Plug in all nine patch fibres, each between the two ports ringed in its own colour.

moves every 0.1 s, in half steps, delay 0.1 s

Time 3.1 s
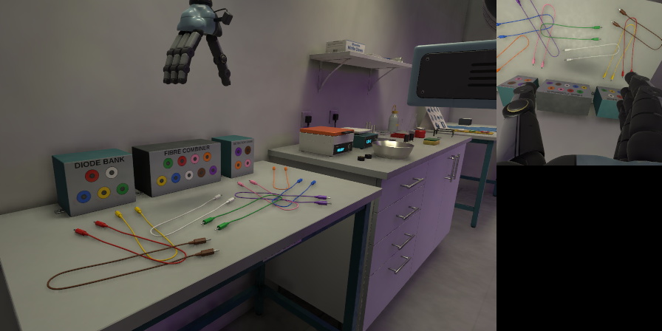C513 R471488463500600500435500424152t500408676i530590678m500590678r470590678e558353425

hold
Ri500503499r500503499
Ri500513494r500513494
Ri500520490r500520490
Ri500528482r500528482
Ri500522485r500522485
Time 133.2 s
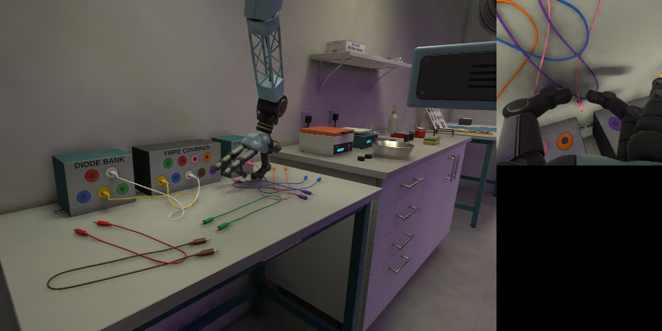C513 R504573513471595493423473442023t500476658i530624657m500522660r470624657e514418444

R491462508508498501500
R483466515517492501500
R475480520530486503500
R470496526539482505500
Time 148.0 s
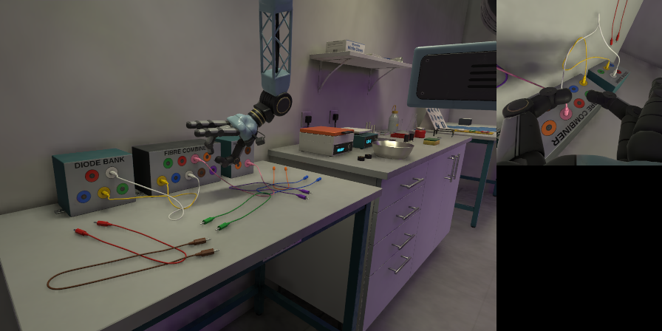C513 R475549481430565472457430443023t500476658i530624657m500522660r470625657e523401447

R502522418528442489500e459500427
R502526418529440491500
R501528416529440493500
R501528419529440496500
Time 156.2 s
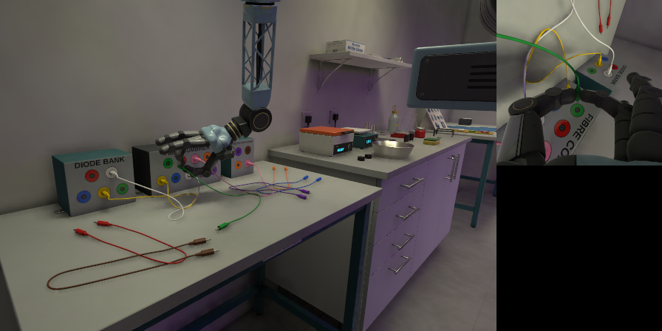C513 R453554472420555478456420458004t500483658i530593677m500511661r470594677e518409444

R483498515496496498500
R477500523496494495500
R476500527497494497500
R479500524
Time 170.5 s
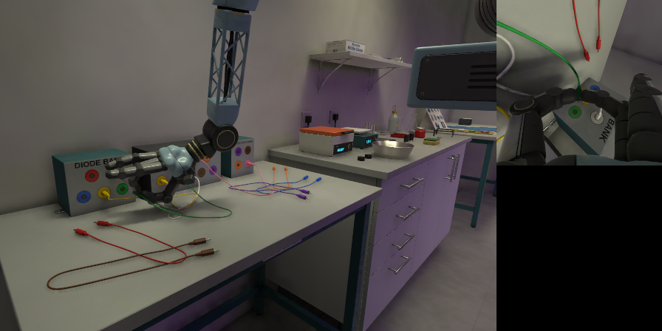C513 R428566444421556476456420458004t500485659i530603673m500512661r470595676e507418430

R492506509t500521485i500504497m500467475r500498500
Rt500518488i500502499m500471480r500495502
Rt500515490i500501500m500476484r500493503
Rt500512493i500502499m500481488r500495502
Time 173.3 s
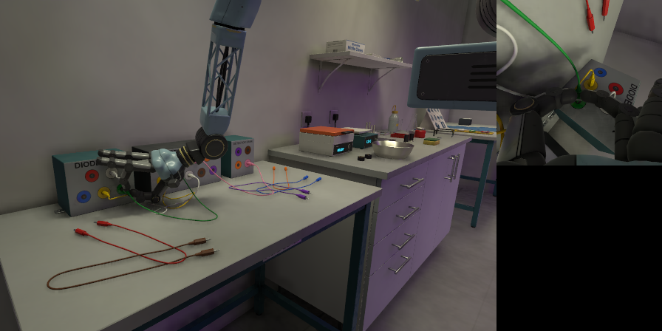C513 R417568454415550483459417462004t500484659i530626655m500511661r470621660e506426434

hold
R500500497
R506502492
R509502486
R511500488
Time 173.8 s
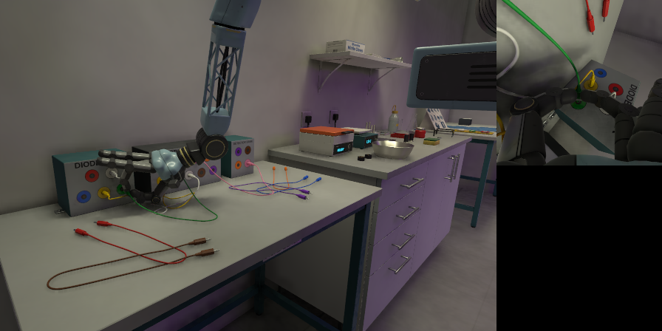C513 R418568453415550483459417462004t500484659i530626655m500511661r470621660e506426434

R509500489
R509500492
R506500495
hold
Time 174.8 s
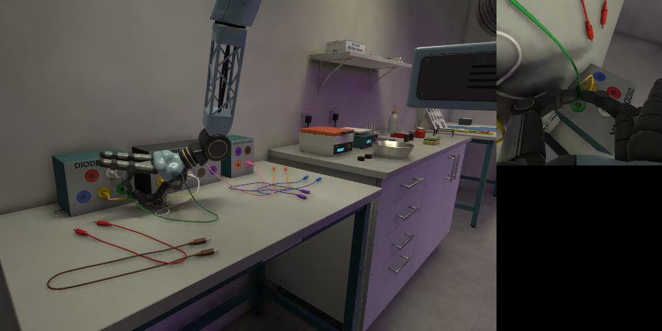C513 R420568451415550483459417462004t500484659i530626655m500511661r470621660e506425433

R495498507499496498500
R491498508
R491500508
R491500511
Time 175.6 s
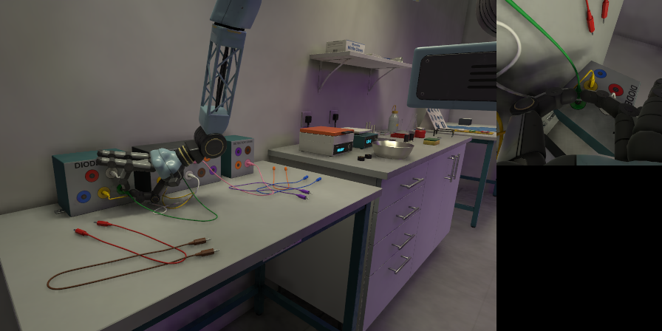C513 R417568454416551480459417462004t500484659i530626655m500511661r470621660e507426435

R503500497
R508500491
R511500488
R509500489
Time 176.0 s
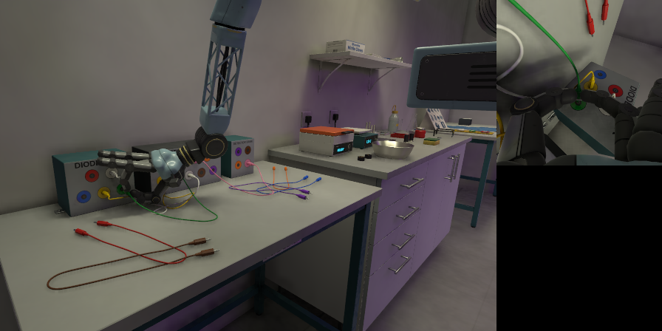C513 R418568453416551480459417462004t500484659i530626655m500511661r470621660e506426435

R508500491
R508500491
hold
R503500497
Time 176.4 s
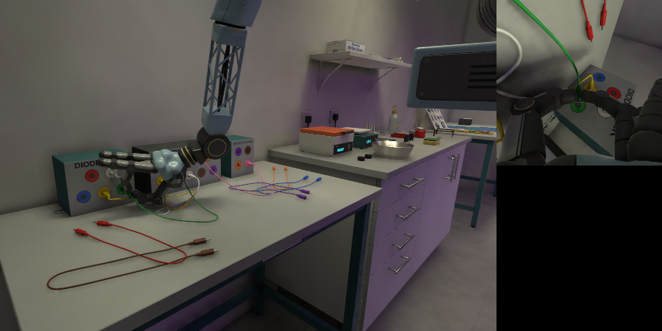C513 R420568451416551480459417462004t500484659i530626655m500511661r470621660e506425434

hold
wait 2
R500496506499490493500
R499494508498484489500
R498492513499486490500
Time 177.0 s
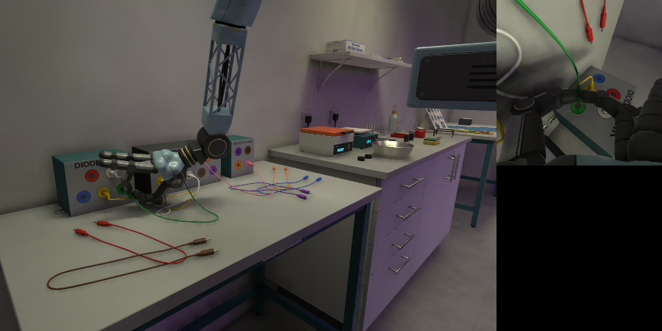C513 R420568451418552478458418461004t500484659i530626655m500511661r470621660e507425434

R497496508499492493500
R494498508
R492500509
R491500514
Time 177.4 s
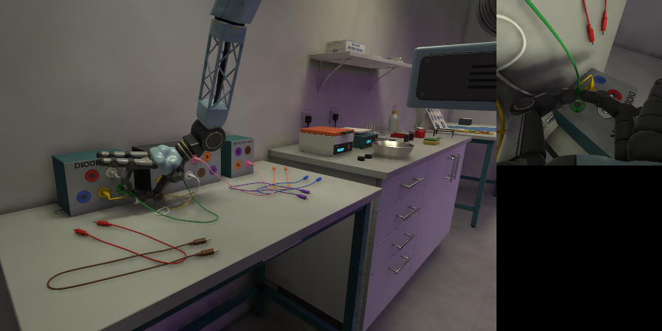C513 R419567452422556472457420459004t500484659i530626655m500511661r470621660e507424436

R491500511
R495500507
hold
hold
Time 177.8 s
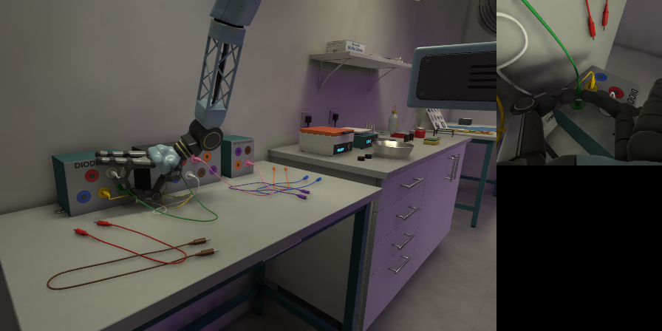C513 R417567454422556472457420459004t500484659i530626655m500511661r470621660e507425436

R500498500500498497500t500504498i500498502m500495497r500503497
R500498500502496496500t500509495i500495504m500487493r500500499
Rt500514491i500492507m500479486r500497502
Ri500492507m500480487r500494505
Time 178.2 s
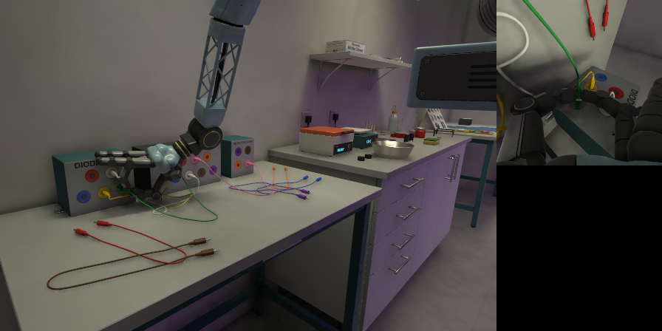C513 R417567454423557471456421458004t500484659i530625657m500511661r470620661e507424436

R498500504i500492506r500493505
R497500505t500516490i500492506m500476484r500493505
R492500509t500518488i500492506m500473481r500492506
R489500512t500520486i500492505m500470478
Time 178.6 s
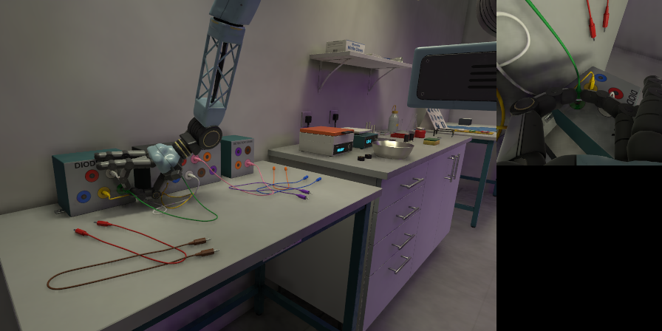C513 R417567454424557471457421457004t500484659i530614665m500512661r470617664e507425436

Rt500522484i500492505m500468474
Rt500524482i500494504m500465471r500490507
Ri500493504
hold
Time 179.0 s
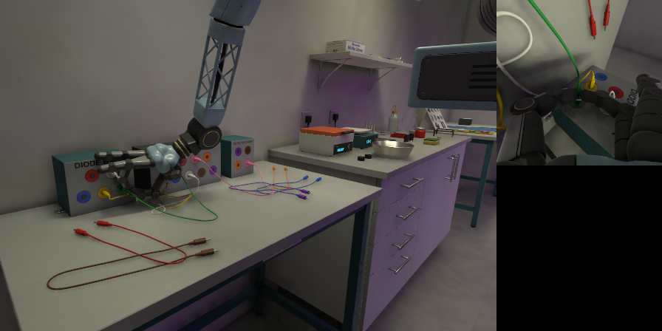C513 R417567455423557471458421456003t500484659i530606671m500511662r470617663e507425436

Ri500509493r500506494
Ri500519487r500511490
Ri500519486
Ri500516487r500503498
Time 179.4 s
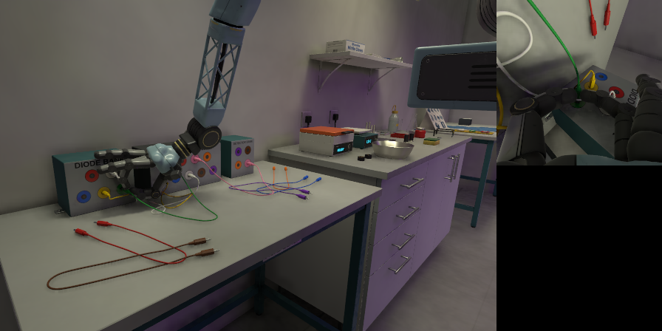C513 R417567455423557471457421457003t500484660i530610668m500511662r470622660e507425436

Rr500500501
hold
Rr500499501
hold
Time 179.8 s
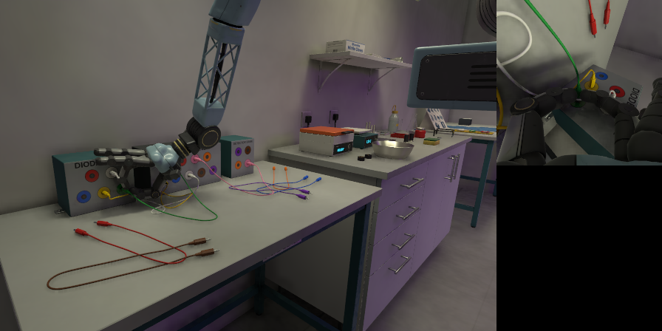C513 R416567456424558471456421457003t500484660i530625656m500511662r470626656e507425436

hold
hold
R497500503501502502500t500501498i500499501m500502498
R498500501503502503500t500497498m500506498
Rt500496497m500508497
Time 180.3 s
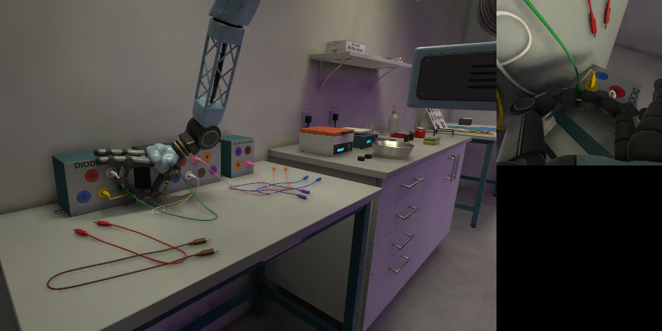C513 R416567456423557472457421457004t500484659i530626656m500512661r470625656e507425436

R500500500501502502500m500508498
R502500499t500496499i500500501
R503500497m500505501
R511500488t500499501e495496488
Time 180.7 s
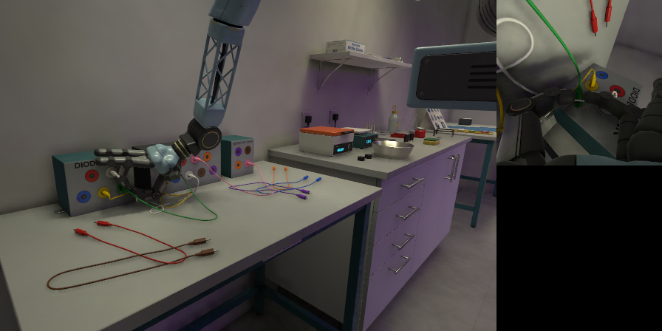C513 R416567456422557473457421457012t500481656i530625656m500517657r470625656e507425436

R519502476500502500500t500504500i500496504m500497500r500497502
R520502469501506502500t500508498i500494506m500490497r500494505
R519502470505510503500t500512495i500493506m500483492r500492507
R512502484504508502500t500510495i500492507m500485493r500492506
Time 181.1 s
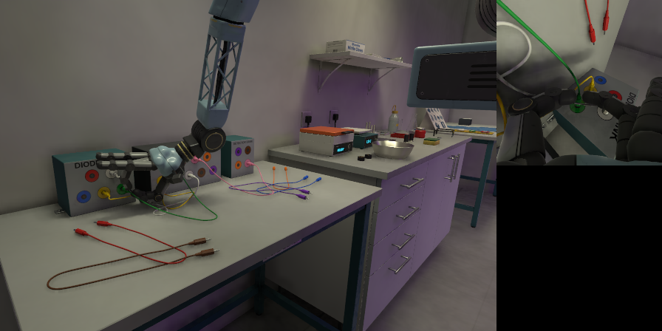C513 R419567452421557475456421458008t500483656i530623659m500515657r470620661e506423433

Rt500494503i500505496m500507505r500509492
Rr500509492
Rt500492504m500510506
Rt500496502m500505502
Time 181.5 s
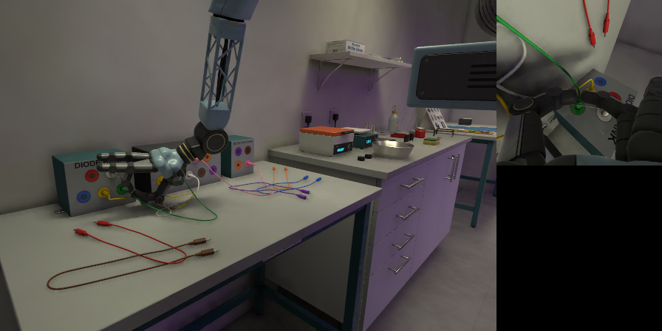C513 R421568450420556479456421458007t500483657i530622659m500514659r470623659e506422431

hold
Rt500504500m500497500
Rt500507500m500495500
Rm500495500
Rm500495500
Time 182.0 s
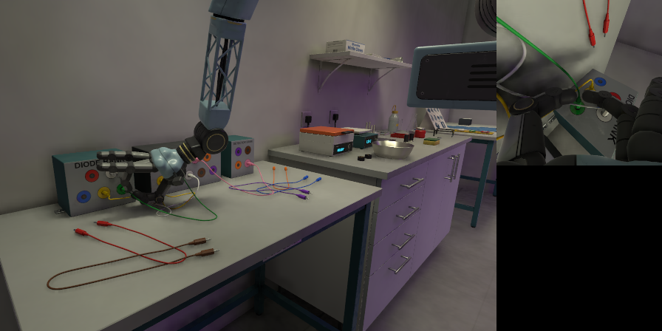C513 R421568450420556479456421458006t500485658i530623659m500514660r470624657e506422431

Rt500504500m500495500
Rt500504500m500495500
Rm500495500
R497500503t500504499m500494499
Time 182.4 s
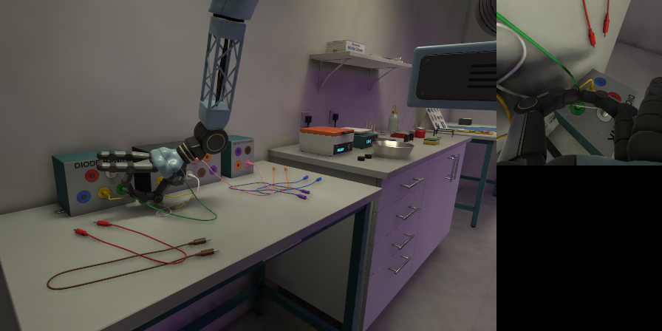C513 R421568450420556479456421458000t500489659i530623659m500510661r470624657e506422431

R494500508t500505499m500493499
R489498515t500501498m500497498
R485498519t500510493i500499500m500483489r500496503
R482496521t500518487i500496503m500472478r500493506
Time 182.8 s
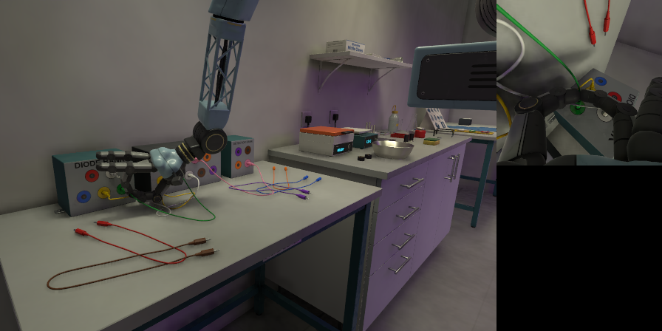C513 R420568450420556478456421458000t500489659i530623659m500509661r470624657e506423432

R481496524501502502500t500523483i500492506m500466471r500492506
Rt500522484i500493505m500466472r500492506
Ri500495503m500467473r500492506
R487494519i500498501r500492505
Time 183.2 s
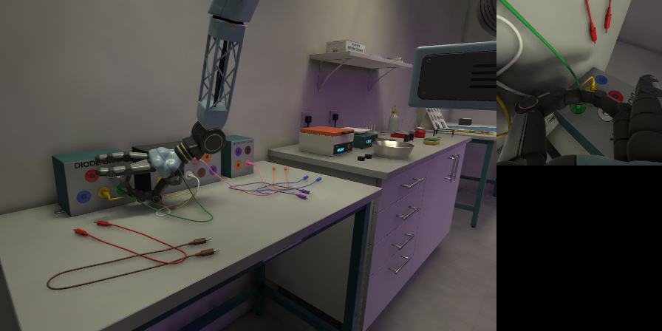C513 R419568451420556479455421458000t500491657i530611668m500508660r470616663e506423432

Ri500501499r500492505
R489496518t500521485m500467474r500494504
R494498505t500512491i500509494m500478484r500502499
R500500500500498500500t500496497i500517487m500499495r500511493
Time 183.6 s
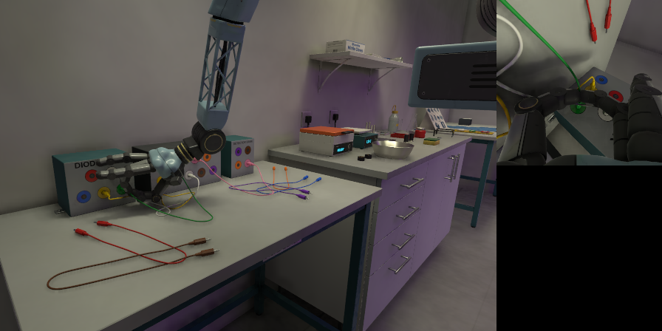C513 R419568451420556479456421458000t500491657i530603673m500508660r470607670e506424432

R504498502500498500500t500486501i500515489m500513500r500515490
R510492505t500485501m500515500r500513490
R519484507t500487502m500515502r500508493
R527478503t500494501m500507501
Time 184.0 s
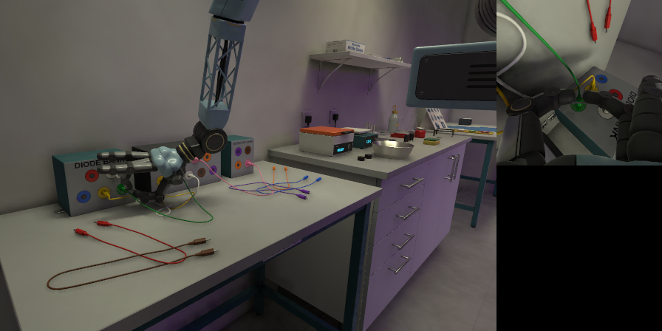C513 R420567452420556479456421457016t500479658i530615666m500519659r470621660e506423433

R534474494i500505496m500502500
R534472478502498499500i500505496m500499500
R522470465506494495500i500505496
R506474452512486487500i500505496
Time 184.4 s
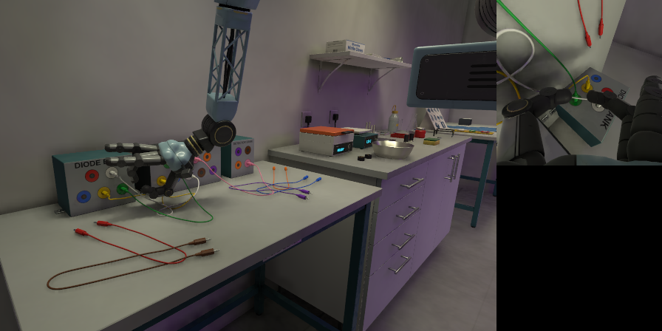C513 R427562449421557478456422456024t500475658i530617663m500522660r470624657e508416432

R485482441526476478500i500505496
R472490434536468471500i500505495
R465500433545464469500i500504496
R461510438549462471500i500504496e478486387
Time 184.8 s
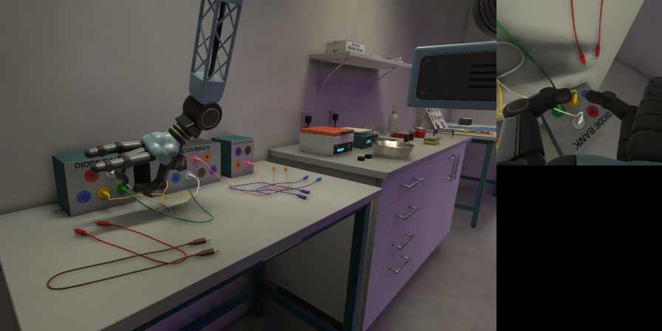C513 R425559439432570477454436438023t500475658i530621660m500522660r470624657e507406418

R461520444551462474500
R462528448552462478500
R470536457549466483500
R478542469542472490500
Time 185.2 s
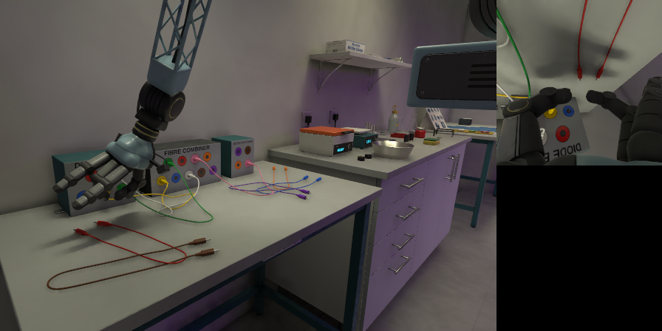C513 R417564426454588492470476408023t500475658i530621660m500522660r470624657e502406396

R484544479527482495500
R494542490513492497500i500505496
R497530497
R500520497
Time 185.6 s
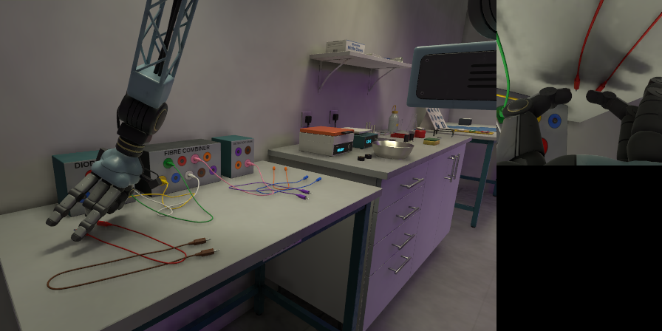C513 R414572423458591502480493402023t500475658i530621660m500522660r470624657e498414384

R499508498i500501499
hold
hold
R501500502
R501506502
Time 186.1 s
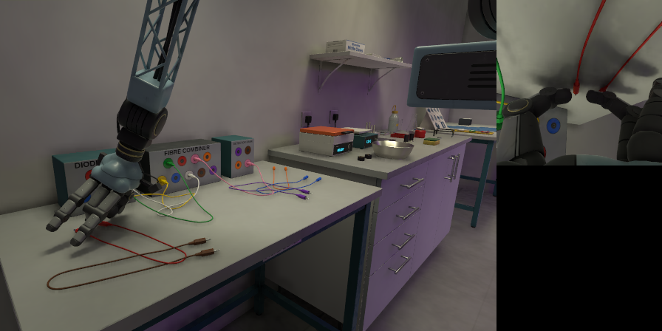C513 R414575422458591502480493402023t500475658i530625657m500522660r470624657e498416384

R503512503501502502500
R501516502
R501516502
R498512501
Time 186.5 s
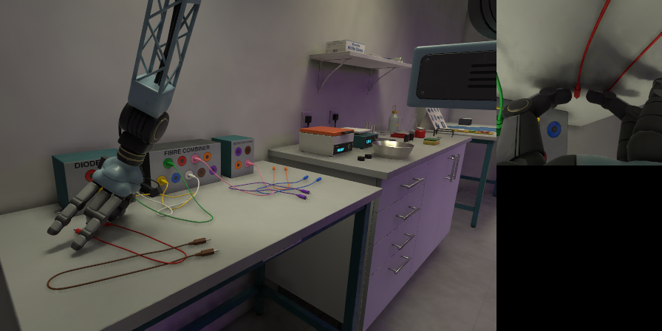C513 R414577423457590503479493402023t500475658i530625657m500522660r470624657e497418385

R498508501
R500504500
hold
Rt500501500
hold
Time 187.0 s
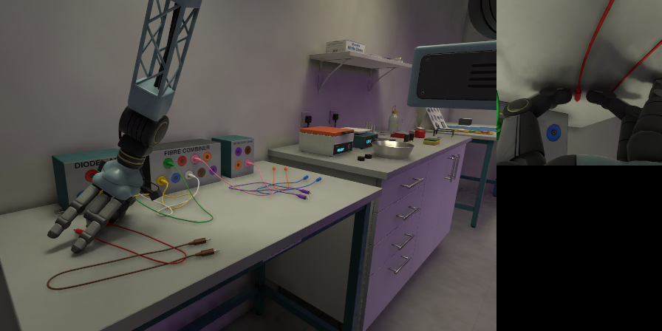C513 R414579423457590503479493402023t500476658i530625657m500522660r470624657e497420385

hold
Rt500503500m500497500
R502502499499500498500t500505500m500495500
hold
R500502500m500495500
Rt500503500m500495500
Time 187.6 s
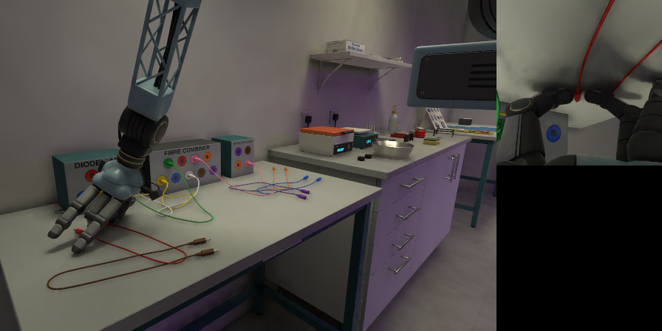C513 R414579423458591503479493402015t500480657i530625657m500518660r470624657e497420385

hold
Rt500503500m500495500
Rt500503500m500495500
Rt500503500
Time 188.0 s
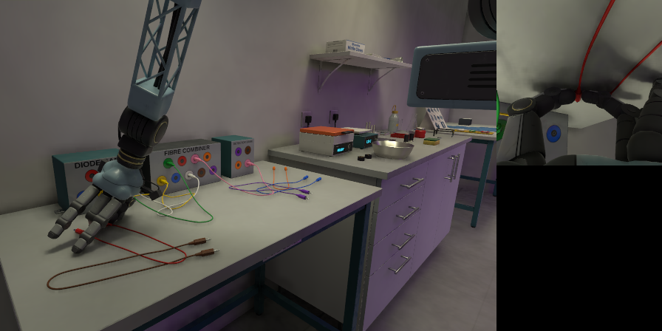C513 R414579423458591503479493402008t500482657i530625657m500514660r470624657e497420385

Rt500501499i500499501m500496498r500499501
Ri500497503m500496497r500497503
Rt500503499i500496503m500494497r500496504
Rm500495498r500495504
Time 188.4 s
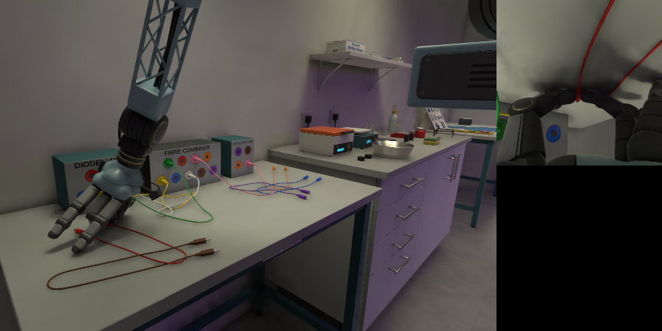C513 R414579423458591503479493402005t500483658i530625657m500512660r470624657e497420385

Rr500496503
Ri500496503r500497502
hold
R500500500
hold
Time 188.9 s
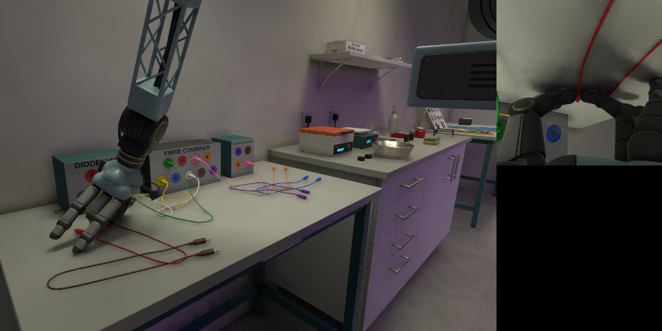C513 R414579423458591502479493403005t500483658i530621660m500511660r470618662e497420385

R501496502
R503482503
R507462508
R519436518498502501500t500504498i500498502m500494497r500499501
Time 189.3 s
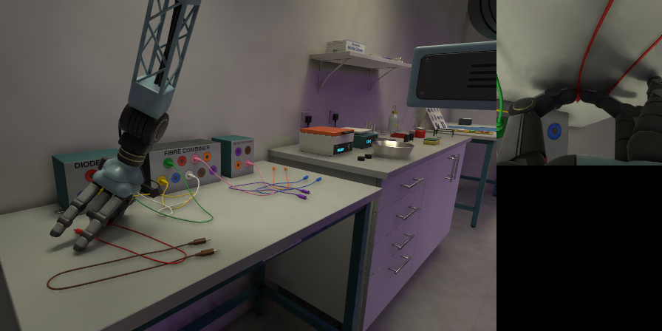C513 R415576423458591502479493403005t500483658i530619662m500511660r470618662e497418385

R535418531496504501500t500505497i500496503m500493496r500497503
R552412547489508502500i500494504m500492496r500495504
R564418558481512503500t500506497i500494504m500491496r500494504e541420549
R574428566473516505500m500490495r500497502e541430565
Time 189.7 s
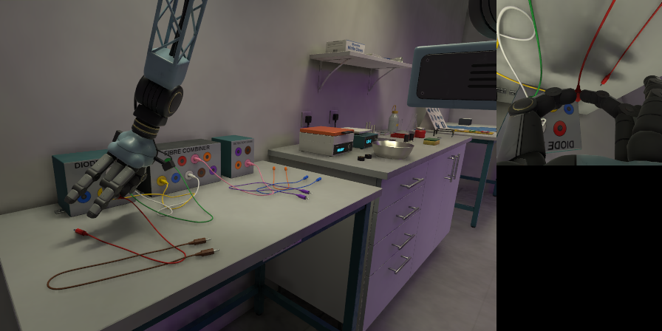C513 R423560430456590500475487404004t500483658i530614665m500511660r470615665e503404389

R578440567470520508500t500507496r500498501e542442578
R579452572468522509500t500508496m500489494
R580462573467522511500m500488493
R582470575467524513500t500509495m500487492
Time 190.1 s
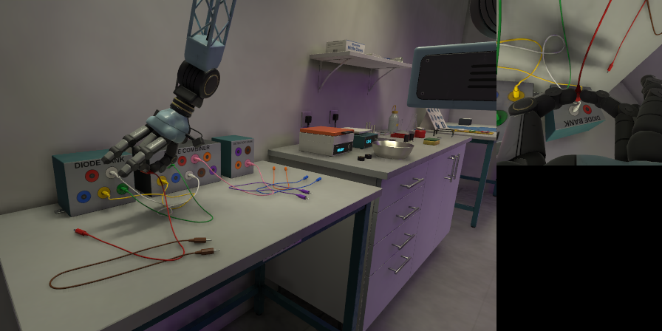C513 R439548444450586488463466413004t500483658i530612667m500511661r470611667e512391404

R581478578466524516500m500486492
R579490577465524518500t500510494
R574500578465526520500i500499501m500485491e531524608
R566512575464528523500
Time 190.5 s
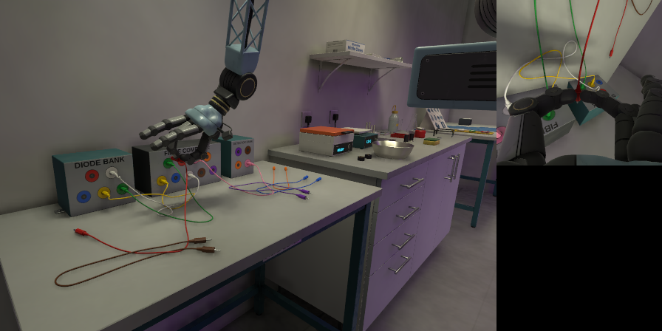C513 R453544457439577480455446429004t500483658i530612667m500511661r470611667e520388425

R558522572467526526500t500511494m500483490r500499501
R540530566473522524500
R522536558479516518500t500512493i500498501m500482489r500498502
R501534544488508511500
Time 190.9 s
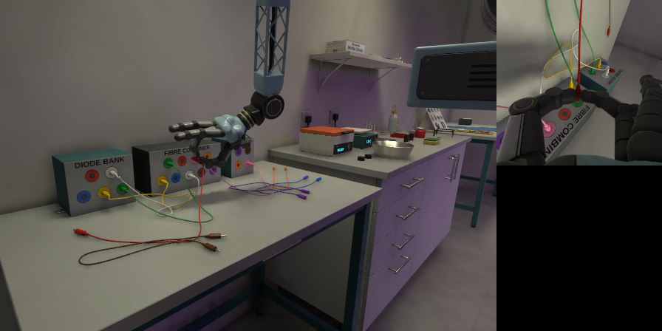C513 R465548474422558478455423455004t500484659i530611668m500511661r470611668e526398447

R488530535t500513492i500497502m500481488r500497502
R486520523i500495503m500480487
R489512512t500511493i500492505m500482489r500496502
R494504505500502500500i500492505r500494503
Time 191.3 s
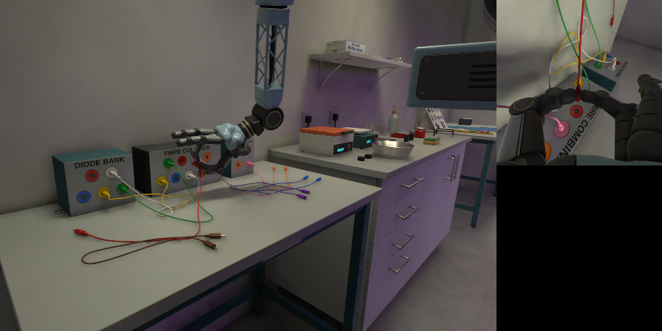C513 R463554481420555477457420458004t500484659i530607670m500511661r470608670e526407455

Ri500492504r500493504
Ri500494503r500493504
Rr500493503
Ri500497501r500495502
